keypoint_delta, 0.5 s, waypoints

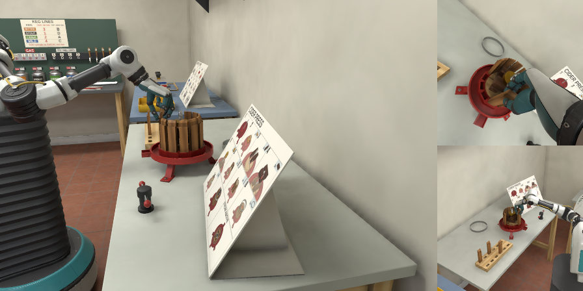R -203 261 1065, 0 100 0, 97 0 24, 10, tips 15 34 124, 24 58 125, 7 58 125, -10 43 56, -22 42 51. Base. Camera 454, 0 33 94, 100 0 0

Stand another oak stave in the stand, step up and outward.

R498513499511500504492500500t501511497i499494498m499495497r500500500l501500500 B500500500
